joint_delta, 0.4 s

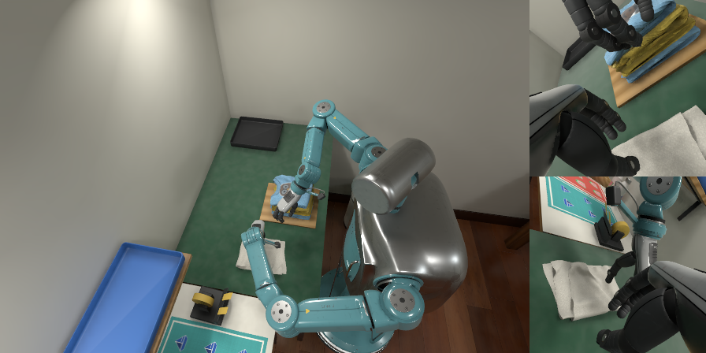R joints 101 62 -109 144 43 -54 60, 380 -146 150, 4 3 -100, 79 60 5, 28, tips 15 25 124, 21 68 125, 4 68 125. L joints 83 11 -92 79 87 -48 -19, 483 -79 78, 0 2 -100, -12 99 2, 35, tips 15 -22 124, 21 -72 126, 4 -72 126. Torso joints 283. Base. Camera 356 466 1195, 10 -61 -78, -99 -9 -5

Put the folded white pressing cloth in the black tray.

Rt500500500i500500500m500500500 L494499498495497504496499t500499500i500500500m500500500 B500500500
